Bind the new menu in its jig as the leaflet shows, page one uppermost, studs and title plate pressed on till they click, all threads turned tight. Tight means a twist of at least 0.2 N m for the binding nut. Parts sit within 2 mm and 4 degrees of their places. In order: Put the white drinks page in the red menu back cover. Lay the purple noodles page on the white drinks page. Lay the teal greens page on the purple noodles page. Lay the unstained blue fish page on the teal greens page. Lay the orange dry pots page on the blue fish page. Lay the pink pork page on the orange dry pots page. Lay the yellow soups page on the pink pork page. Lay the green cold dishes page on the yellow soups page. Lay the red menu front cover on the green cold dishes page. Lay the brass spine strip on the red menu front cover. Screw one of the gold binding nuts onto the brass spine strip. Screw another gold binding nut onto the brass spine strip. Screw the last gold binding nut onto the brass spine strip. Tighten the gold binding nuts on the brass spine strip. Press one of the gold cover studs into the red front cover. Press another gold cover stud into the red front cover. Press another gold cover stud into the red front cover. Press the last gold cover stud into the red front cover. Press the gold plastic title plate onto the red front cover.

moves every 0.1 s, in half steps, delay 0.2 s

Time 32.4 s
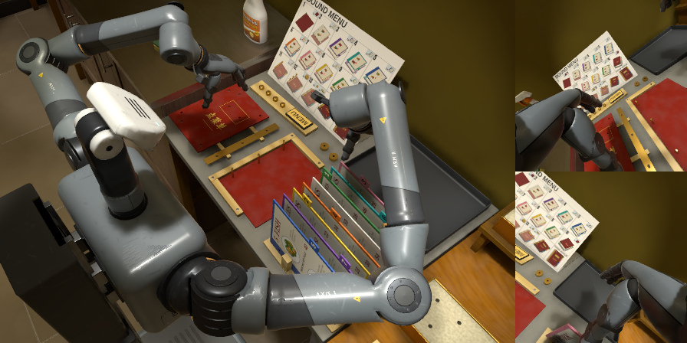C553 R563702419500600500578500562096t517487622i529606624m506607625r482607621e559682321 L480707468499600500422500438096t517513622i529394623m506393625r482393621e374676463

hold
B499500502
B496500509
B492500518
B488500528
R494498500 L494498500 B485499537
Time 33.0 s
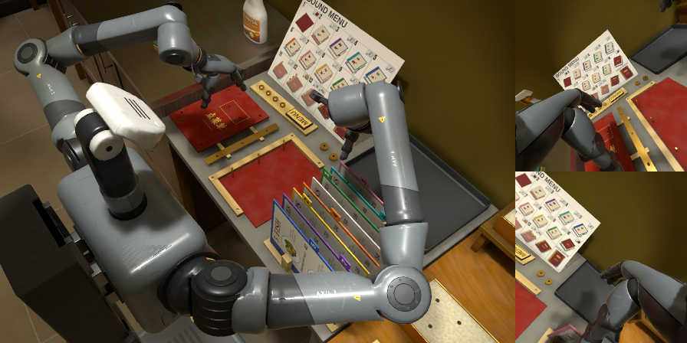C553 R561702420500600500577500564096t517487622i529606624m506607625r482607621e559682321 L478708468499600500423499437096t517513622i529394623m506393625r482393621e372676462

R496498501 B481499545
L497500500 B478499552
B475499557
R497498497 L497498497 B472498564
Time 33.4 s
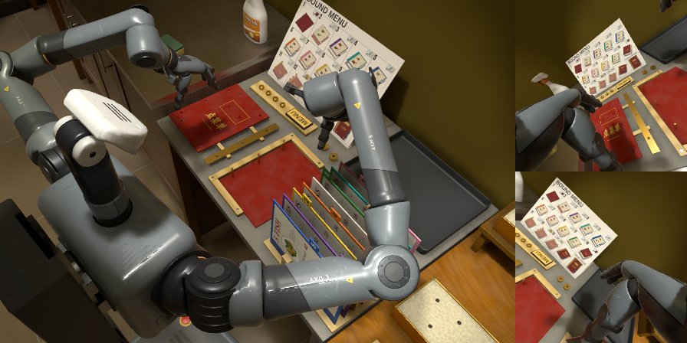C553 R546702430500600500569500572096t517487622i529606624m506607625r482607621e556682330 L457707467499600500431499428096t517513622i529394623m506393625r482393621e356676450

B469498569
R496498499 B468498573
B466498576
B465497580
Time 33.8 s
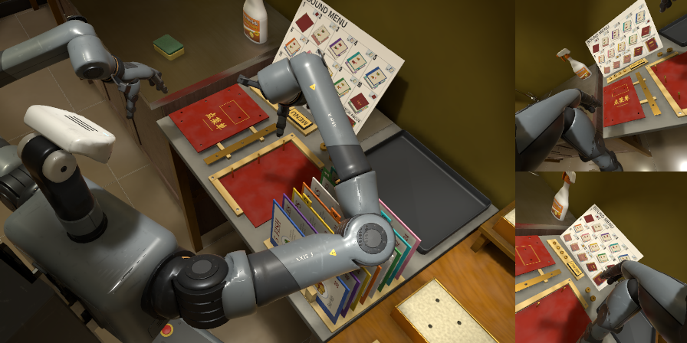C553 R519702442500600500554500584096t517487622i529606624m506607625r482607621e549682346 L424707461499600500446499416096t517513622i529394623m506393625r482393621e329677425

B464497582
B464497582
B464497580
B465497579
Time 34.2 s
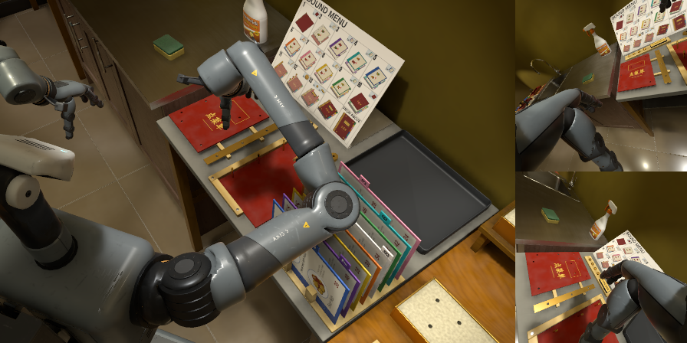C553 R483702449500600500532500595096t517487622i529606623m506607625r482607621e536682362 L387707444499600500468500405096t517513622i529394623m506393625r482393621e304677387

L501500499 B466497577
B468497573
B469497569
B471498563
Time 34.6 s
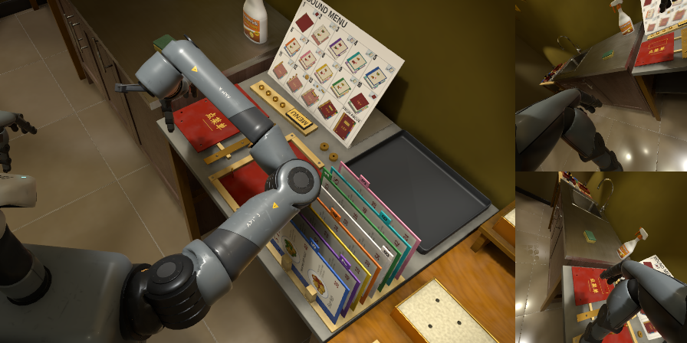C553 R447702446500600500508500600096t517487622i529606623m506607625r482607621e519682375 L355707418499600500492500400096t517513622i529394623m506393625r482393621e287677343

R503500500 B474498557
L504498501 B477498551
B480498545
B484499536
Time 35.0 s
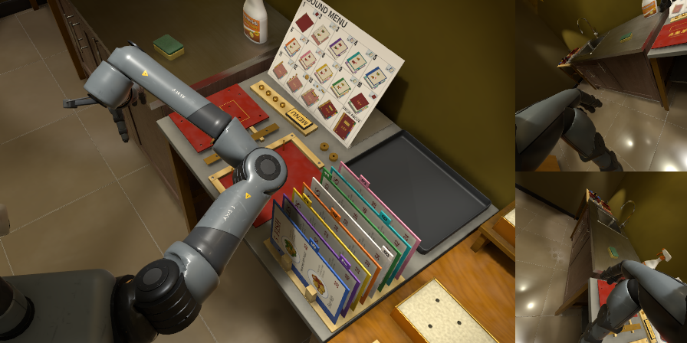C553 R422701439501600500491500600096t517487622i529606624m506607625r482607621e503682383 L336707396499600500509500400096t517513622i529394623m506393625r482393621e282677305

R503500503 B488499528
B491499521
R503502503 B495499513
R503502500 L503500503 B498499504
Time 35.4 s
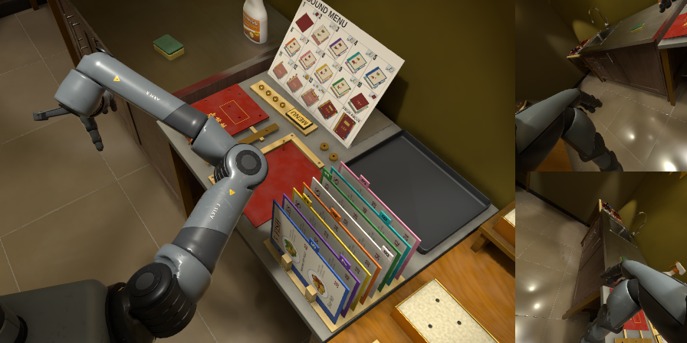C553 R406701432501600500479500598096t517487622i529606623m506607625r482607621e493682385 L326707379499600500521500402096t517513622i529394623m506393625r482393621e283677283

B500499496
B501499488
R501500501 B501499478
L501500501 B501499470
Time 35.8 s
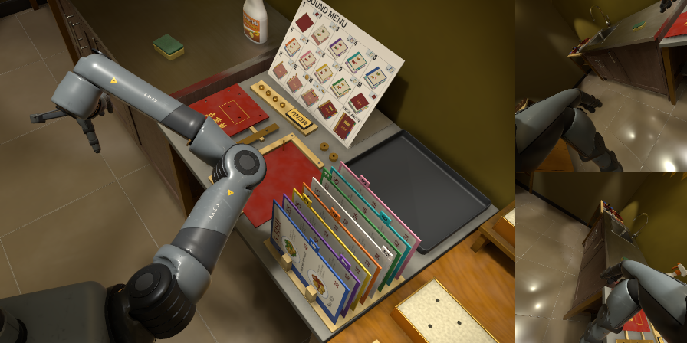C553 R406702431500600500478500598096t517487622i529606623m506607625r482607621e493682385 L326707378499600500522500402096t517513622i529394623m506393625r482393621e284676280

R503500500 B501499462
B501499455
R503500500 B501499449
L503500500 B502499443
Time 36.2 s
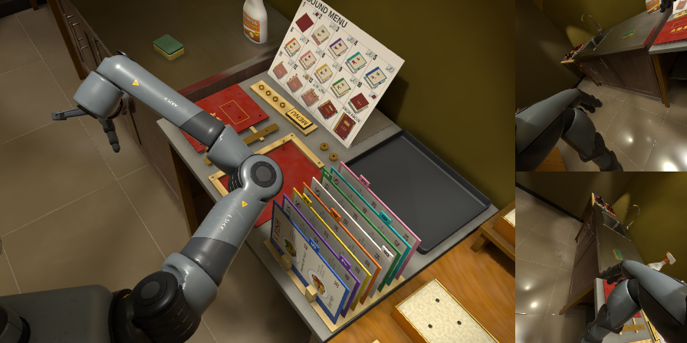C553 R420702432500600500488500599096t517487622i529606623m506607625r482607621e501682378 L335707386499600500512500401096t517513622i529394623m506393625r482393621e284676291

R503498500 B502499437
R503500500 B501499432
B501499428
B501499424
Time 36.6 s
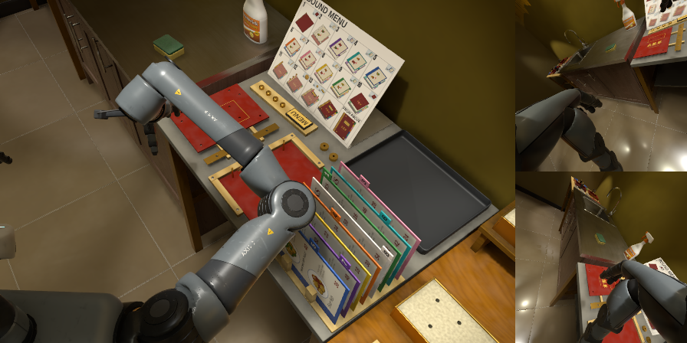C553 R447702429500600500506500600096t517487622i529606623m506607625r482607621e515682362 L355707400499600500494500400096t517513622i529394623m506393625r482393621e287675314

B502499421
L501500501 B502499419
B501499417
R501500499 B501499417
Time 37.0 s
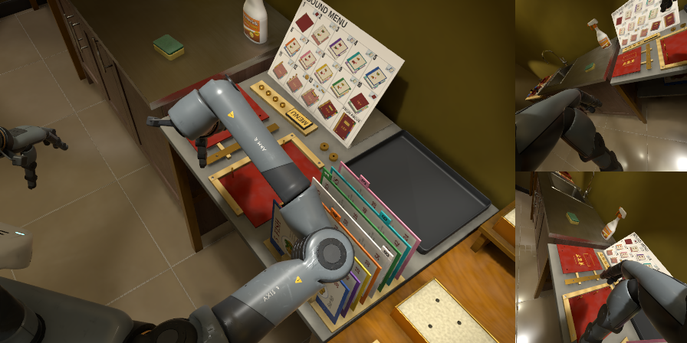C553 R479702418500600500529500596096t517487622i529606623m506607625r482607621e530682338 L383707411499600500471500404096t517513622i529394623m506393625r482393621e296675343

B501499417
B501499418
B501499420
B501499423
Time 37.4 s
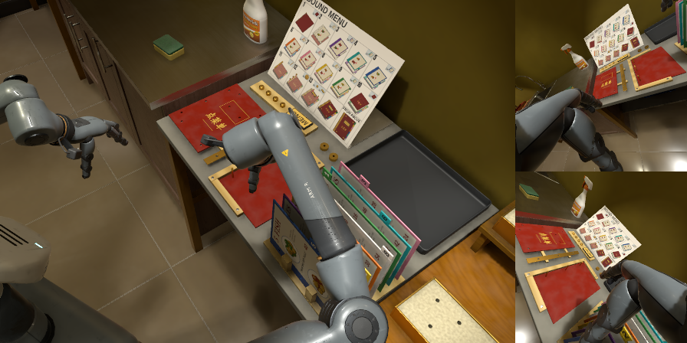C553 R506702401500600500549500587096t517487622i529606623m506607625r482607621e539682308 L411707415499600500451500413096t517513622i529394623m506393625r482393621e314675371

B501498427
B501498431
B501498436
B501498441
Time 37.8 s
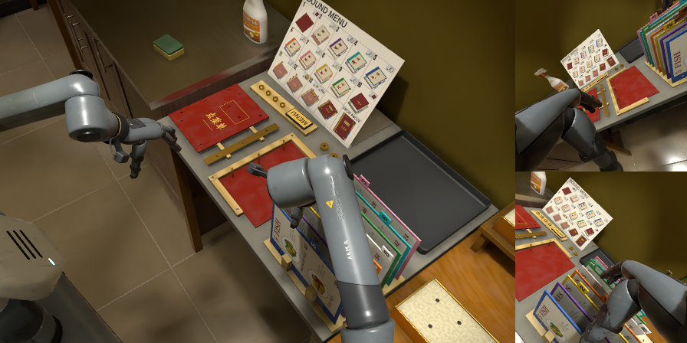C553 R533702374500600500570500571096t517487622i529606623m506607625r482607621e541682279 L445707413499600500430500429096t517513622i529394623m506393625r482393621e337675393

R499498501 L497500500 B500498447
B500498454
B500498461
R499500501 B500498467
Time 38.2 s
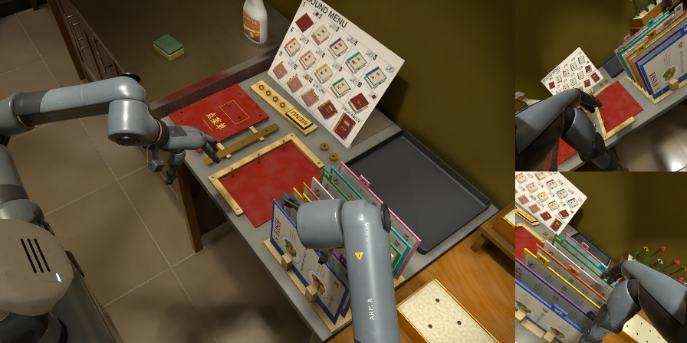C553 R546702353500600500581500558096t517487622i529606623m506607625r482607621e537682256 L466707406499600500419499442096t517513622i529394623m506393625r482393621e357675406

B500498475
R499500501 L499500501 B500498483
R497500503 L496500501 B499498492
hold
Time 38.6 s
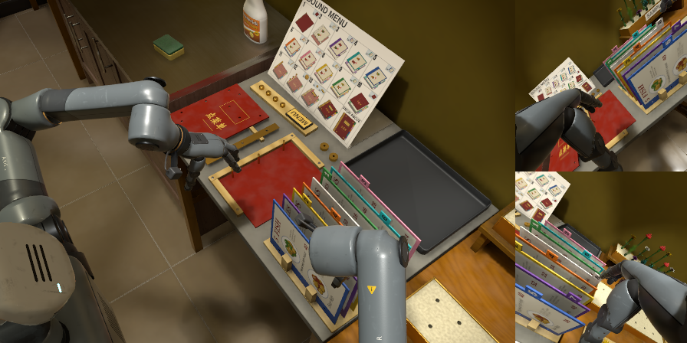C553 R551702341500600500586500551096t517487622i529606623m506607625r482607621e534682245 L476707401499600501414500449096t517513622i529394623m506393625r482393621e370675411

R499498501
hold
hold
hold
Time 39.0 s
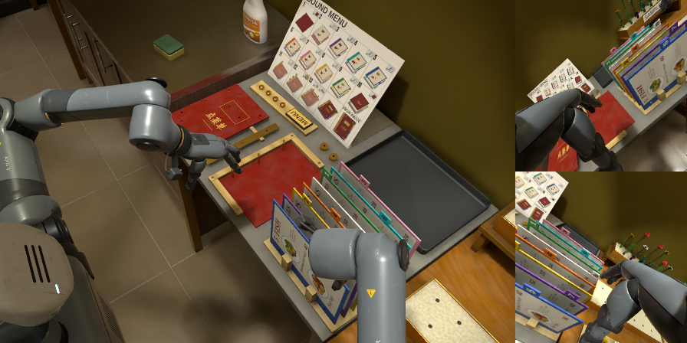C553 R551701340500600500587500550096t517487622i529606623m506607625r482607621e533682243 L476707400499600501413500450096t517513622i529394623m506393625r482393621e371676412

hold
hold
B500500500
hold
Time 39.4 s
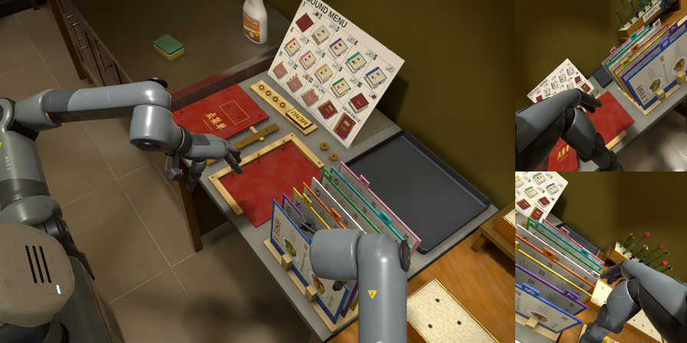C553 R552702340500600500587500550096t517487622i529606623m506607625r482607621e533682243 L477707400499600501413500450096t517513622i529394623m506393625r482393621e371676412

Re500504503 Le500504500
R500498500e500508503 L500498500e503508500
Re500510506 Le503512500
Re500512506 Le503512500
Re500516506 Le504514499
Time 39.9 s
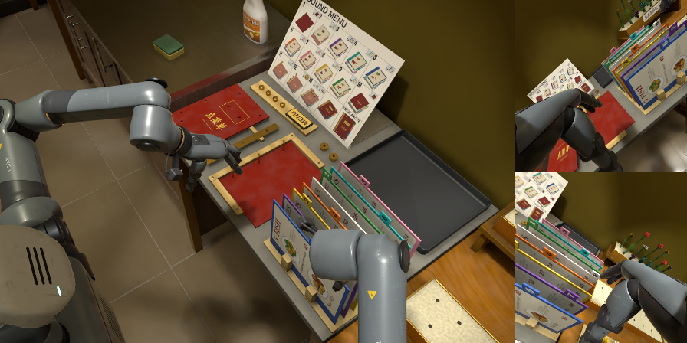C553 R552702340500600500587500550096t517487622i529606623m506607625r482607621e533683243 L477707400499600501413500450096t517513622i529394623m506393625r482393621e371677412

Re500518508 L499498499e503516497
R499498499e500520508 Le503518497
Re499518510 Le504516496
Re499522510 Le504518496
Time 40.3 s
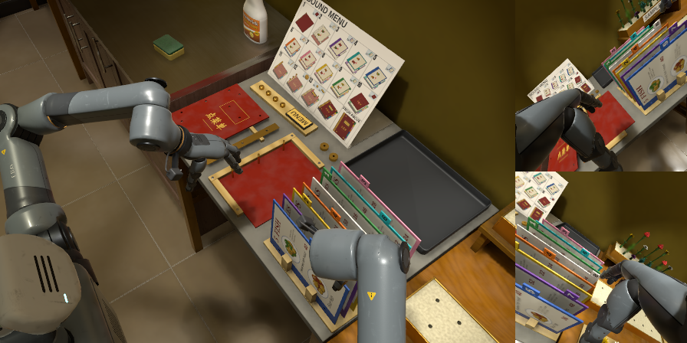C553 R552702340500600500587500550096t517487622i529606623m506607625r482607621e533687245 L477707400499600501413500450096t517513622i529394623m506393625r482393621e372680412

Re499524513 Le506520494
Re499522513 Le506518494
Re497522511 Le504518493
Re497522511 L499500499e504518493
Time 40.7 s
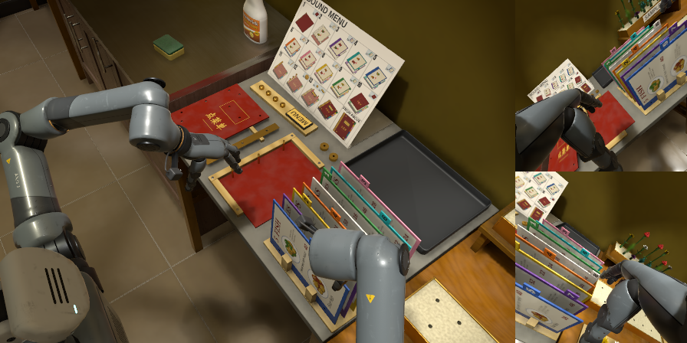C553 R552701340500600500587500550096t517487622i529606623m506607625r482607621e533691247 L477707400499600501413500450096t517513622i529394623m506393625r482393621e373684411

Re497522511 Le503516491
Re497520511 Le503516491
Re497520511 Le504516490
Re496520510 Le504516490
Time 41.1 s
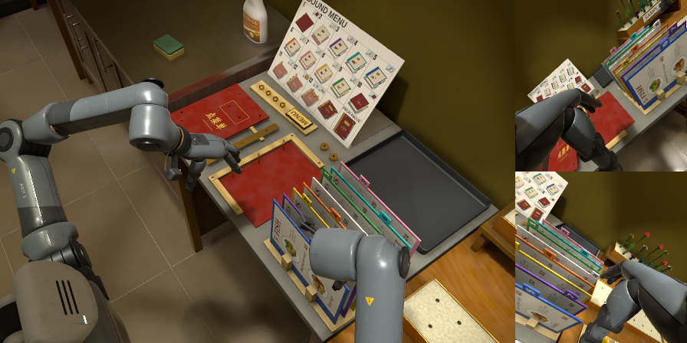C553 R552701340500600500587500550096t517487622i529606623m506607625r482607621e532696250 L476707400499600501413500450096t517513622i529394623m506393625r482393621e374688409

R499500499e496518510 Le504514490
Re497516509 Le503512491
Re497512506 Le501510493
Re497510506 Le501510493
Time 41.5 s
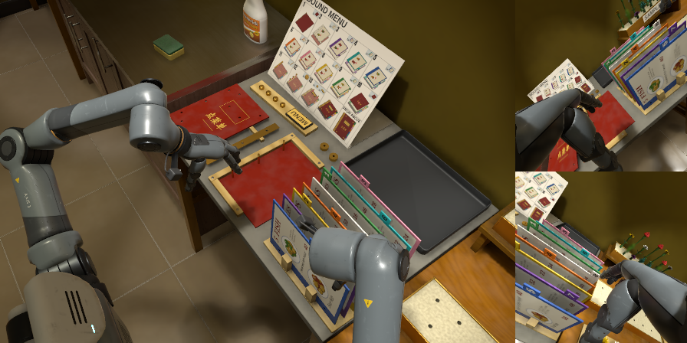C553 R552701340500600500587500550096t517487622i529606623m506607625r482607621e531700252 L477707401499600501413500450096t517513622i529394623m506393625r482393621e375691407

R500502500 L499502499
Re500508503 Le500506497
hold
hold
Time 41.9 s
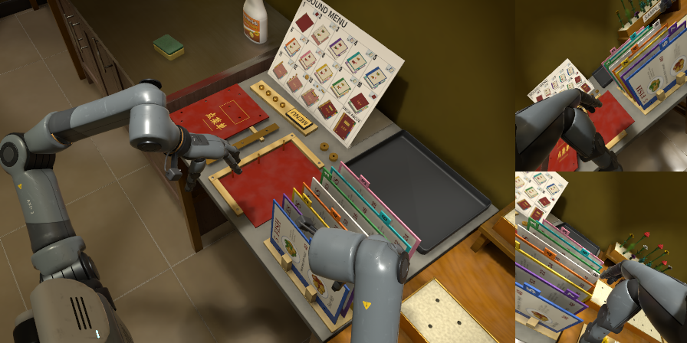C553 R552701340500600499587500550096t517487622i529606623m506607625r482607621e531702254 L476707400499600501413499450096t517513622i529394623m506393625r482393621e375693406

hold
L500502500
hold
hold
hold
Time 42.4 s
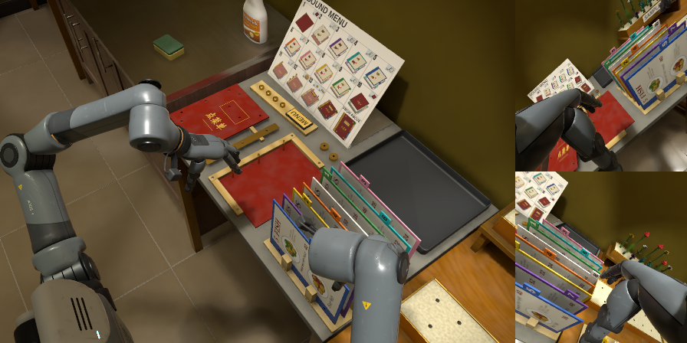C553 R552701340500600499587500550096t517487622i529606623m506607625r482607621e531703254 L476707400499600501413500450096t517513622i529394623m506393625r482393621e375694405

L500500500499498499500
L501498501494494497500
L503496503489490494500
L504496504483484494500
L504496507479480493500
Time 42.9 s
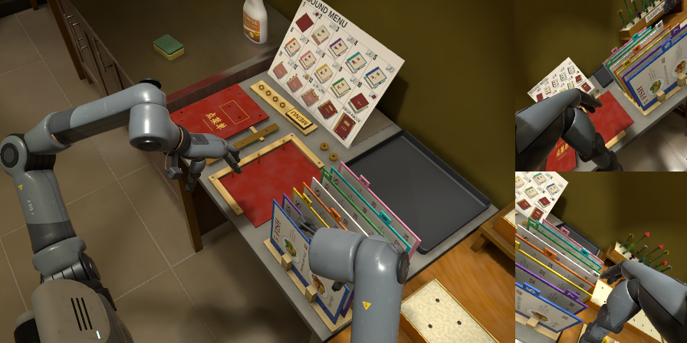C553 R552702340500600499587500550096t517487622i529606623m506607625r482607621e531703254 L477707400501600498415499447096t517513622i529394623m506393625r482393621e375694405

L506494508477474492500
L507492510473470490500
L509490514466466489500
L509488517462460488500
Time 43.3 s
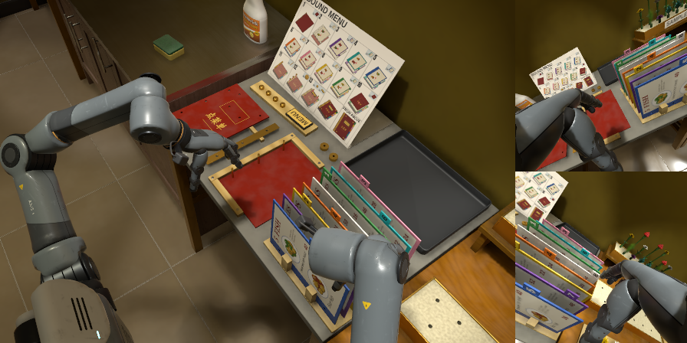C553 R552702340500600499587500550096t517487622i529606623m506607625r482607621e531703254 L478706402508598483425495434096t517513622i529394623m506393625r482393621e375695406

L510488521459456488500
L510486524456452488500
L510484530453448488500
L509484534450446488500
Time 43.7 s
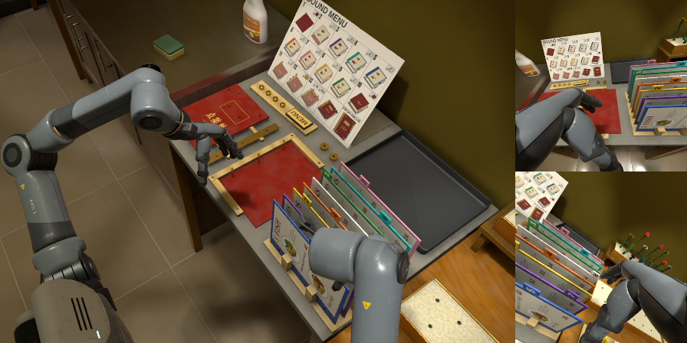C553 R552702340500600499587500550096t517487622i529606623m506607625r482607621e531703254 L481703405526588460447479418096t517513622i529394623m506393625r482393621e375696407

L509484540446442489500
L509484545443438489500
L506486551439436491500
L503488554436434491500
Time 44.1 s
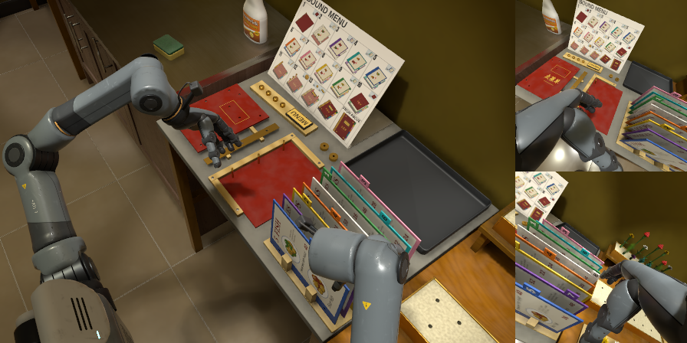C553 R552702340500600499587500550096t517487622i529606623m506607625r482607621e531703254 L484699412554566447481449416096t517513622i529394623m506393625r482393621e375698407

L499490558435432492500
L496494564432430495500
L494498567431430496500
L488502567429430498500e503516508
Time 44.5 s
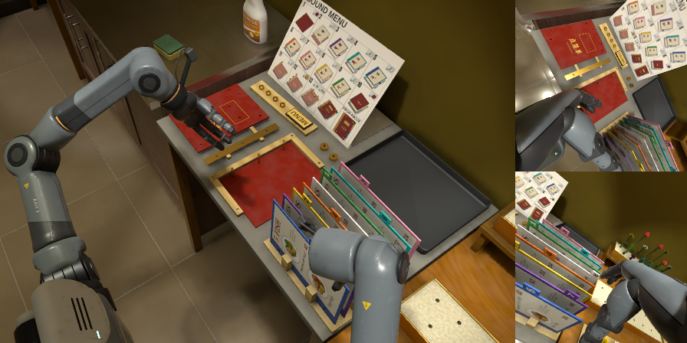C553 R552702340500600499587500550096t517487622i529606623m506607625r482607621e531703254 L485695425583537458512415448096t517513622i529394623m506393625r482393621e375700408

L485504567426430498500
L481508568422426499500
L477516567422428502500
L477518561424432504500e504510507
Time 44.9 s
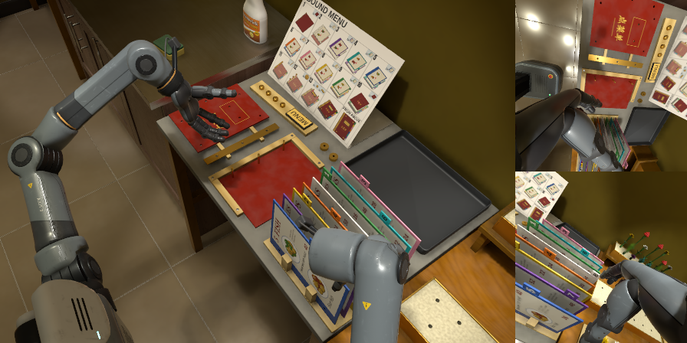C553 R552702340500600499587500550096t517487622i529606623m506607625r482607621e531703254 L483695441597521492522403510096t517513622i529394623m506393625r482393621e375702410

L475520557422434505500
L472520551422436505500
L471522547424438506500e503514506
L471522541427442506500e506514508
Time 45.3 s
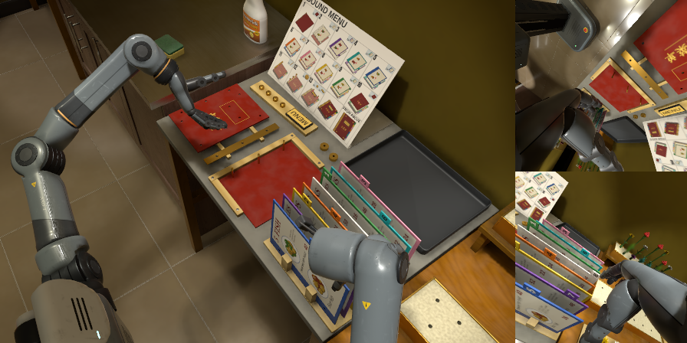C553 R552702340500600499587500550096t517487622i529606623m506607625r482607621e531703254 L477700455591530528503427568096t517513622i529394623m506393625r482393621e375705411

L472522537427444506500e503514506
L473522533427446506500e503512506
L475518529429450506500e503510506
L476516524432454506500e503512506
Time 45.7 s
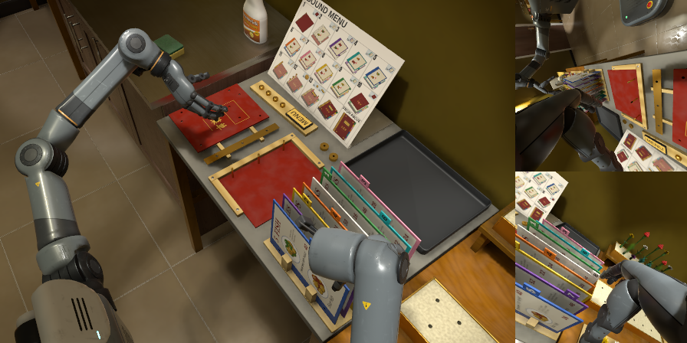C553 R552702340500600499587500550096t517487622i529606623m506607625r482607621e531703254 L470705464573554542468473591096t517513622i529394623m506393625r482393621e376707412

L478514523435458506500
L480512520439460505500
L482508516442464505500
L483506514446468506500
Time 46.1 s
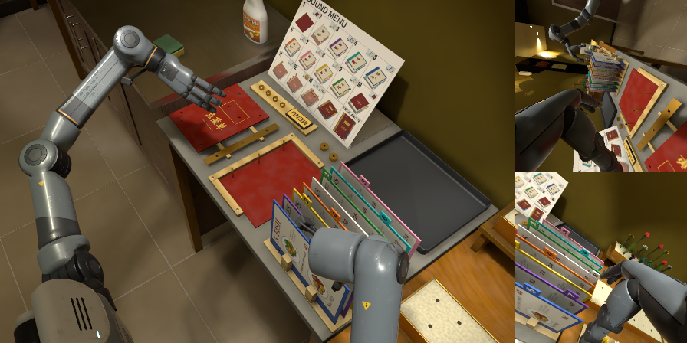C553 R552702340500600499587500550096t517487622i529606623m506607625r482607621e531703254 L465710469557576531438515577096t517513622i529394623m506393625r482393621e377710413

L486504514451470505500e504512504
L487504513455472503500
L487504513460476503500
L490502510465480502500
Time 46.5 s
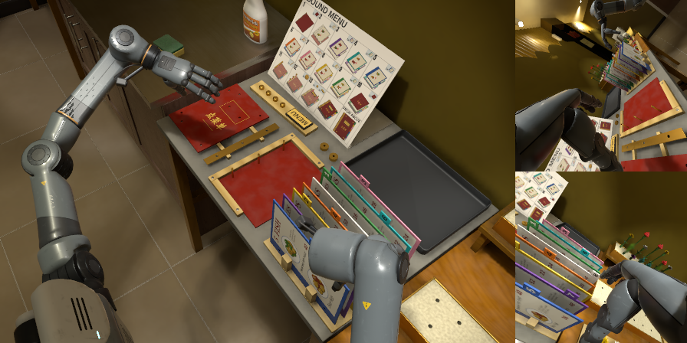C553 R552702340500600499587500550096t517487622i529606623m506607625r482607621e531703254 L461711472549586512421538548096t517513622i529394623m506393625r482393621e377711414

L493500507470484502500
L493502507476488502500
L494500506480490500500
L496500504486492500500
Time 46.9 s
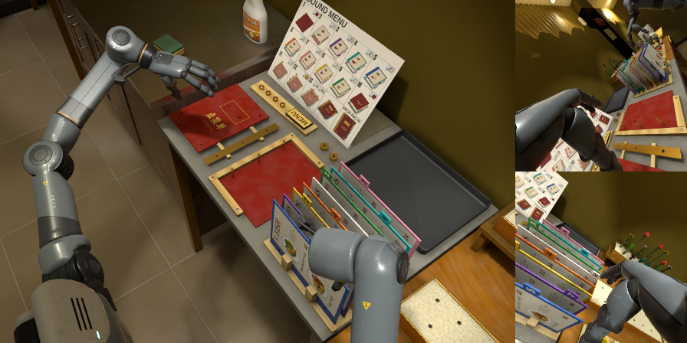C553 R552702340500600499587500550096t517487622i529606623m506607625r482607621e531703254 L459712473547588497415546526096t517513622i529394623m506393625r482393621e378712414

L497500503492496500500
L500498500497498500500
hold
hold
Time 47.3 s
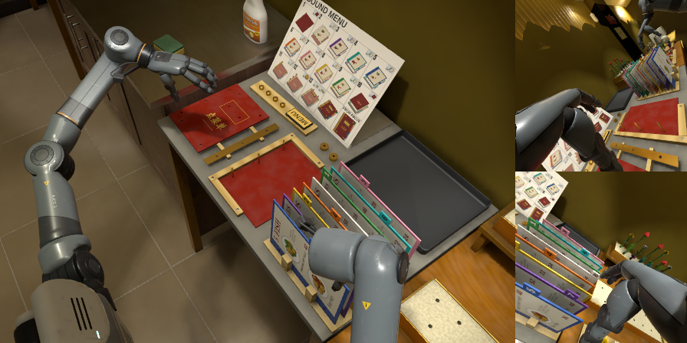C553 R552702340500600499587500550096t517487622i529606623m506607625r482607621e531703254 L458712474547588491414548517096t517513622i529394623m506393625r482393621e378713414

hold
R503500500506500503500t500503501i500497501m500496500r500496500 L506518497
R506502500510500504500t500509502i499491501m500491500r501491500e500502483 L513538496
R510502498511500506500t500511501i499489501m500488500r501488500 L523558494
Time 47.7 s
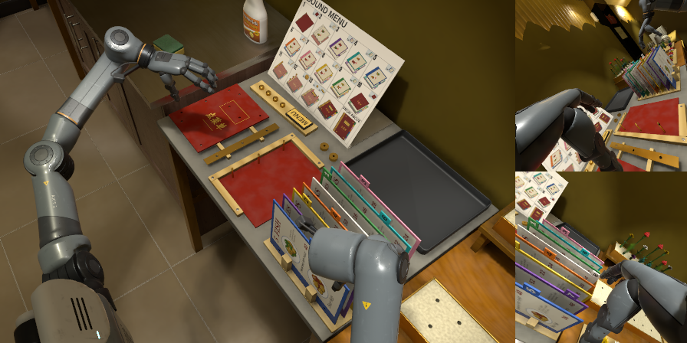C553 R552702340500600500587500550096t517487622i529606624m506607625r482607621e531703254 L458712474547588491414548517096t517513622i529394623m506393625r482393621e378712414

R510502498511500506500t500511501i499488500m500488500r501488500e500502480 L527568493501500501500
R513504498516502507500t500511500i499489500m500488500r501488500 L523562494
R516504498518502510500t500511500i499489500m500488500r501488500 L517544497
R516504498521502513500t500511500i499489500m500488500r501488500 L508522497
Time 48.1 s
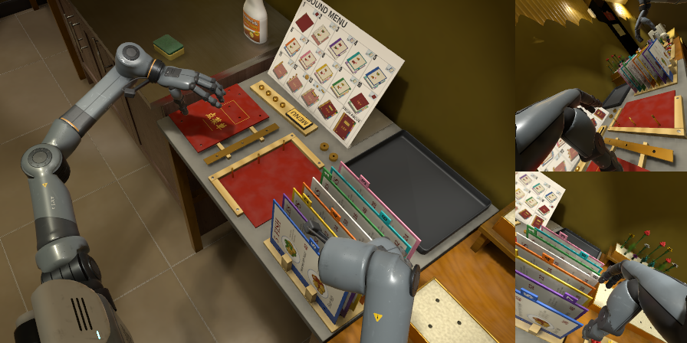C553 R553702340496600508587499550075t517500624i528591625m506593625r483592621e531703250 L463725472546588491414547517096t517513622i529394623m506393625r482393621e375715414

R518504498523502511500t500511500i499489500m500488500r501488500
R518506498524500510500t500510500i499488500m500488500r501488500
R518506498523500511500t500509500i499488500m500488500r501488500 L500500500
R517506500523502511500t500509500i499487500m500488500r501488500
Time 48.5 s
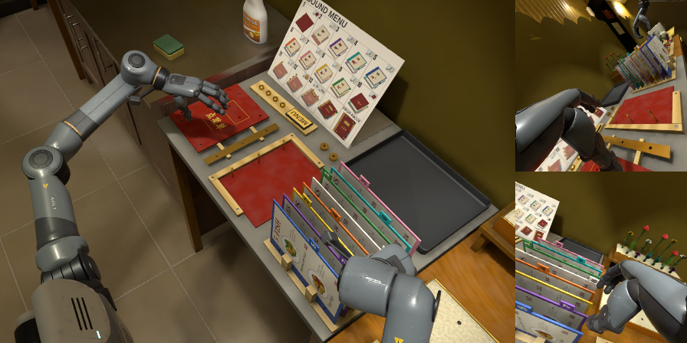C553 R557703340488596525588499548046t517514624i526577625m506577625r485576621e531708246 L464729472547588491414547518096t517513622i529394623m506393625r482393621e374717414

R518506501523502511500t500510500i499488500m500488500r501489500
R518506498523502511500t500511500i499493500m500494500r501494500
R518506498524502513500t500503499i500498499m500499499r500497500
R517508500524500513500t501511497i499493498m500496499
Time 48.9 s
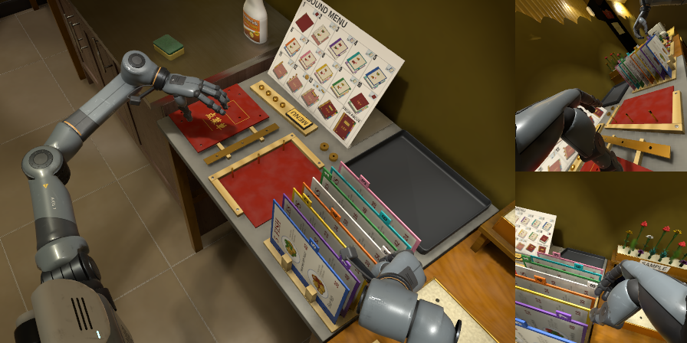C553 R561704341481589541588498547020t517525624i525562625m506562625r486562621e532715241 L464730472547588491414547518096t517513622i529394623m506393625r482393621e374717414

R518508501523500511500t500502500i500499500m500498500
R518506501523502511500t499502501
R517506500523502511500t499499501
R517508500523502511500t501511497i500494498m500497499
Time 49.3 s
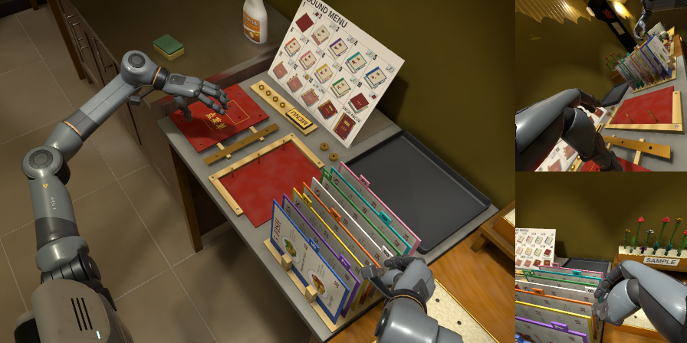C553 R564705342474580554589497546008t518534622i524557624m506559624r486560621e532722237 L464730472547588491414547518096t517513622i529394623m506393625r482393621e374717414

R517510500524502513500t500502500i500501500m500501500
R518512501524500513500m500501500
R518512501524500510500
R517518500523502511500i500501500
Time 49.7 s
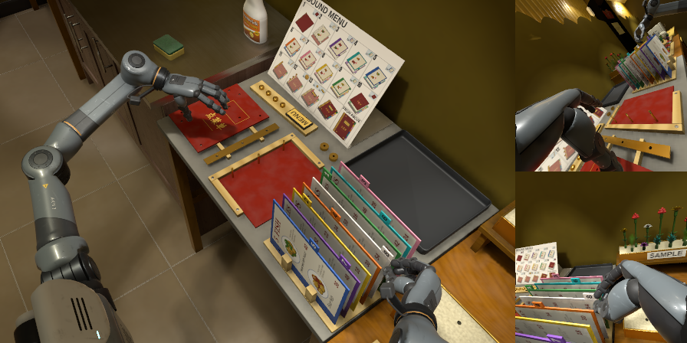C553 R568707342468565569590498544004t517537623i524557624m506559624r486560621e531729235 L464730472547588491414547518096t517513622i529394623m506393625r482393621e374717414

R516522501523502511500
R516524501521502510500
R516524501518502510500
R511520503517500508500
